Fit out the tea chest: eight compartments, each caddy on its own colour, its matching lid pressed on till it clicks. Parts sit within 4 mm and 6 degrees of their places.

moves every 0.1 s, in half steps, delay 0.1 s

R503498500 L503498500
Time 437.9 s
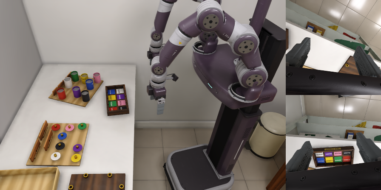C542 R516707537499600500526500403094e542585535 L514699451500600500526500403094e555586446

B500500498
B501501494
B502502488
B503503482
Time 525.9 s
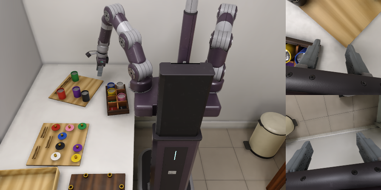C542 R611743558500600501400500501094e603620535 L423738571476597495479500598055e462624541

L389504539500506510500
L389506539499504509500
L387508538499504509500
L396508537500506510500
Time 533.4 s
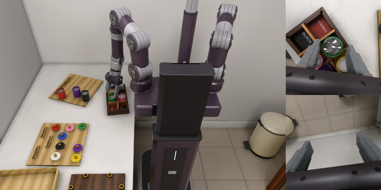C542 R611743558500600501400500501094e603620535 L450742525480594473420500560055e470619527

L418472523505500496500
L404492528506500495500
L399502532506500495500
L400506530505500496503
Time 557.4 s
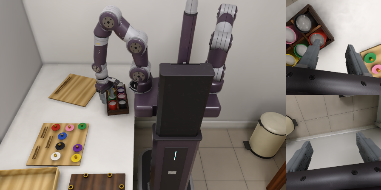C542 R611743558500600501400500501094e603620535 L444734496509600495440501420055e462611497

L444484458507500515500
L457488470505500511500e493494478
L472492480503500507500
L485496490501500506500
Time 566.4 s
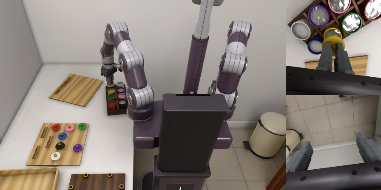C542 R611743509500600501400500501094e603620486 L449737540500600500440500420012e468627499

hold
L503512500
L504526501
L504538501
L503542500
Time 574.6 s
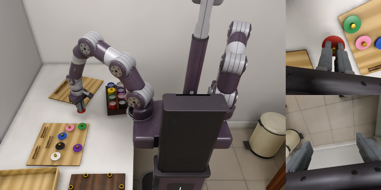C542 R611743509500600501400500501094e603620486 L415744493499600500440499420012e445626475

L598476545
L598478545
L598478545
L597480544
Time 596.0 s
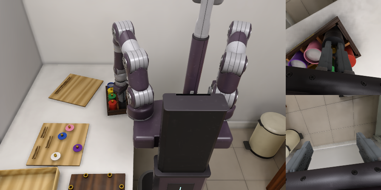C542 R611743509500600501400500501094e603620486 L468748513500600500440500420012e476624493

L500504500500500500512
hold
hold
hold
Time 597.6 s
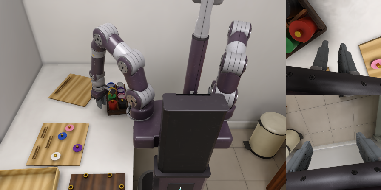C542 R611743509500600501400500501094e603620486 L434744495500600500440500420024e455623478

L408512447
L408512447
L408512447
L408512447
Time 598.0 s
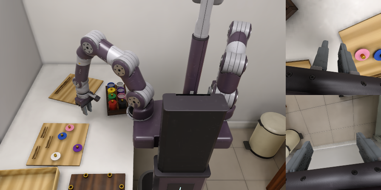C542 R611743509500600501400500501094e603620486 L417747485500600500440500420024e446627472

L411512449
L420512454
L434510461
L452506471
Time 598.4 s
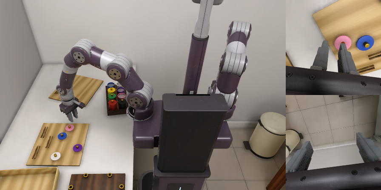C542 R611743509500600501400500501094e603620486 L399749476500600500440500420024e436633465

L469502481
L485500490
hold
hold
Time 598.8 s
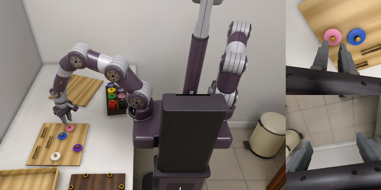C542 R611743509500600501400500501094e603620486 L393750472500600500440500420024e432636462

hold
L502514501
L502532501
L503544500
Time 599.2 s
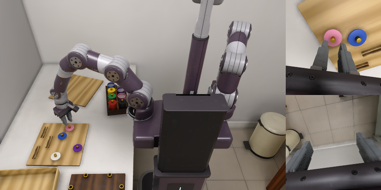C542 R611743509500600501400500501094e603620486 L393753472500600500440499420024e432637462

L503548500
L503540500
L503526500
L503512500
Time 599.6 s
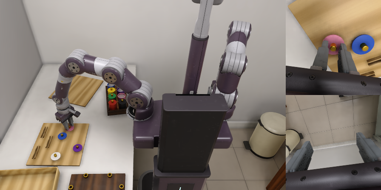C542 R611743509500600501400500501094e603620486 L393762472500600499440499420024e428646463

hold
hold
L501498498501500498476
hold
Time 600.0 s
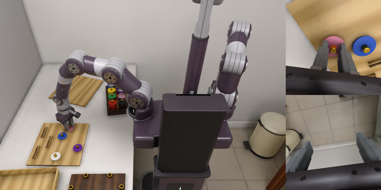C542 R611743509500600501400500501094e603620486 L393763472500600500440500420021e428646463

hold
L503498500
L503496500
L503480500
L508464503
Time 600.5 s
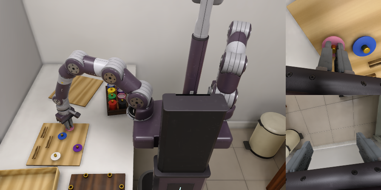C542 R611743509500600501400500501094e603620486 L393762473500600500440500420012e428645463

L529454521
L554452538
L572456553500500500500
L584464562
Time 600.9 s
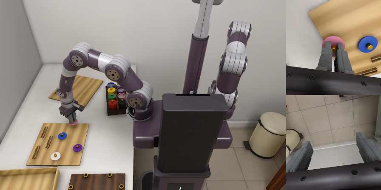C542 R611743509500600501400500501094e603620486 L401753478499600500440500420012e433638466

L589470565
L589472565
L590472566
L589472565
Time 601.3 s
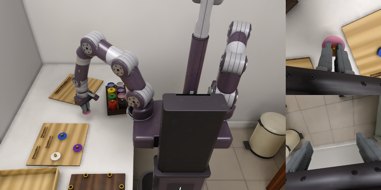C542 R611743509500600501400500501094e603620486 L422746494499600500440499420012e448627476

L589474565
L589476565
L589476565
L589476565501500498500
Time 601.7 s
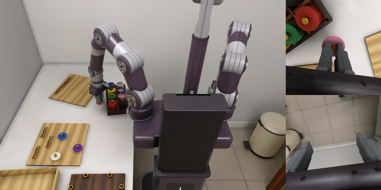C542 R611743509500600501400500501094e603620486 L440741508499600500440499420012e461622484

L590478566
L588480567
L578484560501500498500
L568488550
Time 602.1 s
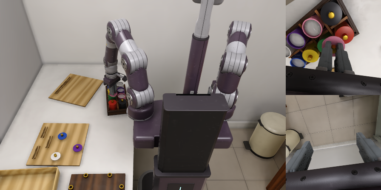C542 R611743509500600501400500501094e603620486 L458737522499600500440499420012e474620490

L549492535
L531494522
L516496512
hold
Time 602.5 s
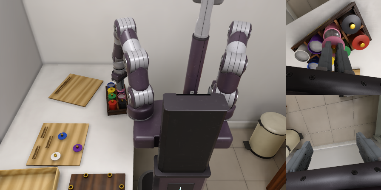C542 R611743509500600501400500501094e603620486 L466736527500600500440500420012e478620492

hold
hold
L500512497
L500528500
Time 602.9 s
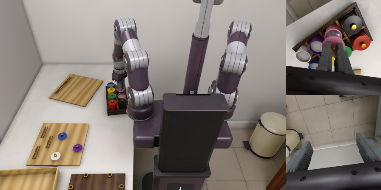C542 R611743509500600501400500501094e603620486 L466737527500600500440500420012e478621493

L500542500
L501546498
L500538497
L500526497
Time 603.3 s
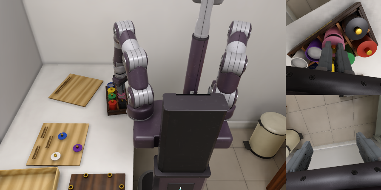C542 R611743509500600501400500501094e603620486 L466747528500600500440500420012e476627498

L501520498
L501520498
L501520498
L501526498
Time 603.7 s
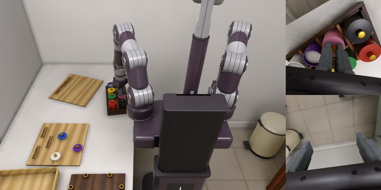C542 R611743508500600501400500501094e603620486 L466749527500600500440500420012e475629500

L501528498
L501526498
L501514498
L501502498
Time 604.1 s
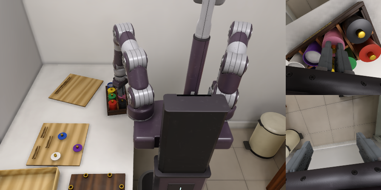C542 R611743508500600501400500501094e603620486 L466749527500600500440500420012e475629500

L501494498
L501486498
L501484498
hold
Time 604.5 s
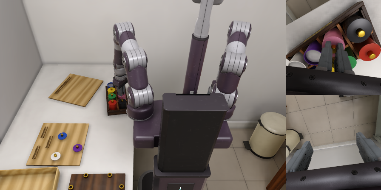C542 R611743509500600501400500501094e603620486 L466748528500600500440500420012e476628499

hold
hold
L500504500
L500510497
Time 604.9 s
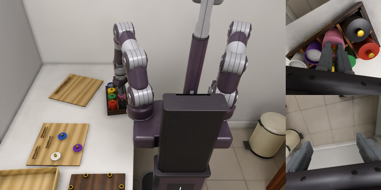C542 R611743509500600501400500501094e603620486 L466748528500600500440500420012e476628499

L500510497
L501504498500500500512
hold
hold
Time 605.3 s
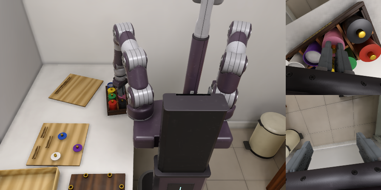C542 R611743509500600501400500501094e603620486 L466749528500600500440500420023e476629500

hold
L500496497
L500482497
L497466493
L482460470
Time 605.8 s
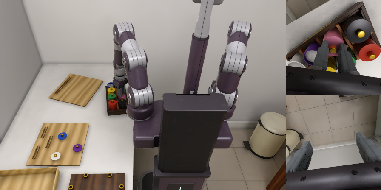C542 R611743509500600501400500501094e603620486 L466747527500600500440500420024e476626497

L465466441
L452482419
L445498408
L443508404
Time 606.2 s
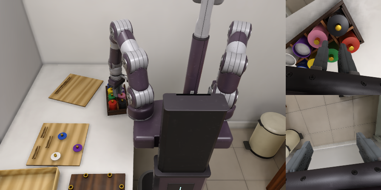C542 R611743509500600501400500501094e603620486 L458741514500600500440500420024e470621487

L443510401
L443510401
L444510399
L442510398
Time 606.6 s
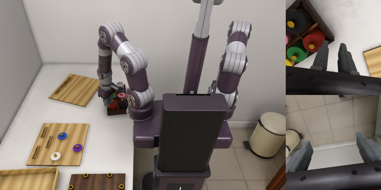C542 R611743509500600501400500501094e603620486 L447743497500600500440500420024e463620480

L441510400
L441512400
L441512400
L441510400
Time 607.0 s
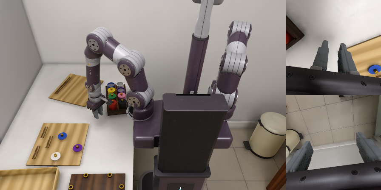C542 R611743509500600501400500501094e603620486 L433746473500600500440500420024e449622463

L441510400
L441510400500500500500
L442510402
L447508412
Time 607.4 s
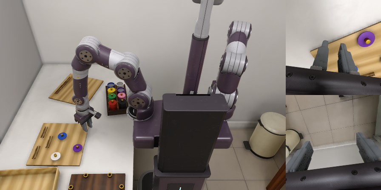C542 R611743509500600501400500501094e603620486 L420748452500600501440501420024e442626448

L457508426
L469506444
L479502463
L489500480
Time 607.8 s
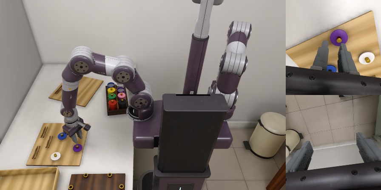C542 R611743508500600501400500501094e603620486 L412750439500600501440501420024e438629440

hold
hold
hold
hold
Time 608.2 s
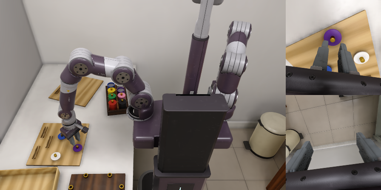C542 R611743509500600501400500501094e603620486 L411750437500600500440500420024e438629439

L502514501
L503532502
L503544502
L502548501499500502500
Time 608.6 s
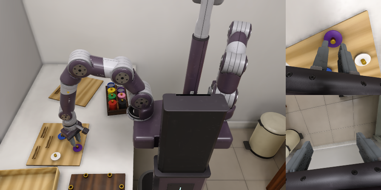C542 R611743509500600501400500501094e603620486 L411755437500600500440500420024e435634439

L502540501
L502528501
L503512500
hold
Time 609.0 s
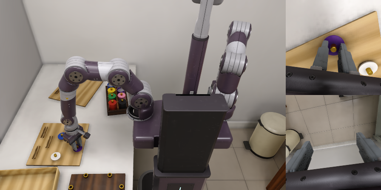C542 R611743509500600501400500501094e603620486 L411763438500600500440500420024e432639439

hold
L500498500500500500476
hold
hold
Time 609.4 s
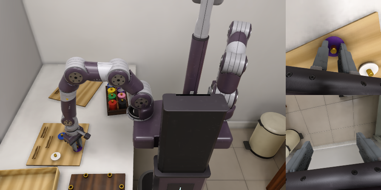C542 R611743509500600501400500501094e603620486 L411763437500600500440500420012e432639439

hold
L503496500
L502480501
L504462508
L517452532
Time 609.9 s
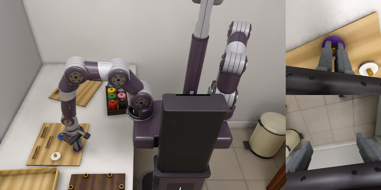C542 R611743509500600501400500501094e603620486 L411760438499600500440499420012e434636440

L532450559
L541454580
L548460592
L551464597
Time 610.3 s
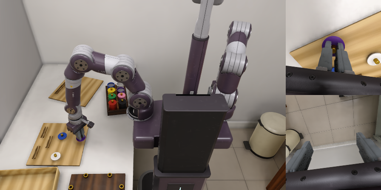C542 R611743509500600501400500501094e603620486 L418750451499600499440499420012e442626452

L551466597
L551466597
L551468597
L551468597
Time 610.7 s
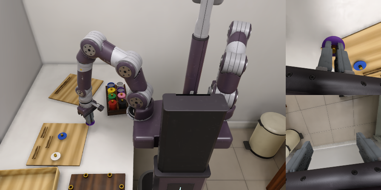C542 R611743509500600501400500501094e603620486 L429743472499600499440499420012e452620465

L550468599501500498500
L550466599
L552468600
L551472602
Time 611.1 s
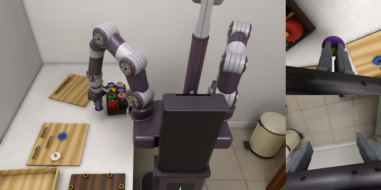C542 R611743509500600501400500501094e603620486 L439736493499600499440498420012e464616475

L551478602
L551486602
L552494603
L551502605503500500500
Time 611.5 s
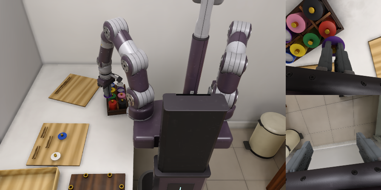C542 R611743509500600501400500501094e603620486 L450732515499600499440499420012e471617485

L551508602
L546514591
L539516576
L530514555
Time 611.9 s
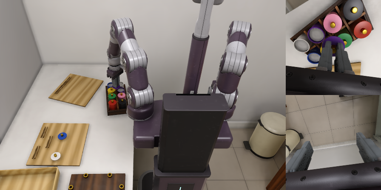C542 R611743509500600501400500501094e603620486 L460734533499600499440499420012e475622495

L519508535
L510504517
hold
L500498500
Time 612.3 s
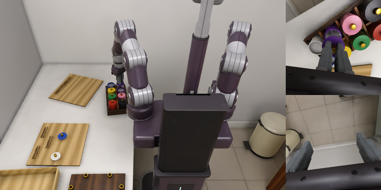C542 R611743509500600501400500501094e603620486 L464737542500600500440500420012e477626500

hold
L498500499
L500512497
L500526497
L500540497
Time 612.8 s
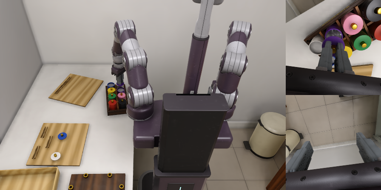C542 R611743509500600501400500501094e603620486 L464738542500600500440500420012e477628501

L501546498
L501538498
L501526498
L500520497
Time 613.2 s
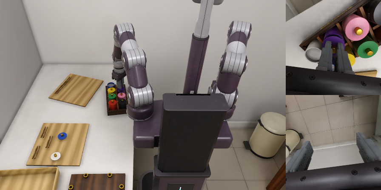C542 R611743509500600501400500501094e603620486 L464747542500600500440500420012e476633505

L500520497
L500522497
L500528497
L500530497
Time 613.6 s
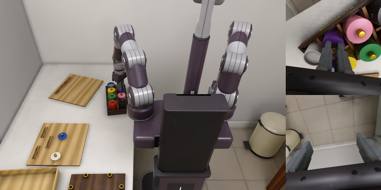C542 R611743508500600501400500501094e603620486 L464749542500600501440500420012e475634506

L500528497
L500518497
L500504497
L500496497
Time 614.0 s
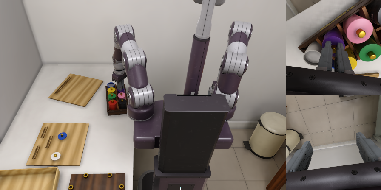C542 R611743508500600501400500501094e603620486 L464749542500600501440500420012e475634505

L500488497
L500486497
L501490496
hold
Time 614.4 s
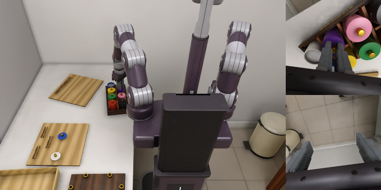C542 R611743509500600501400500501094e603620486 L464748542500600500440500420012e476633505

hold
L500506500
L501510498
L501508498
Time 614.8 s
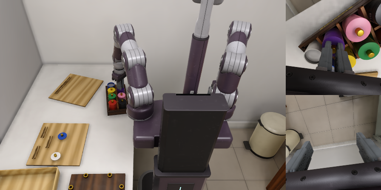C542 R611743509500600501400500501094e603620486 L464748542500600500440500420012e476633505

L500502497500500500512
L500502497
hold
hold
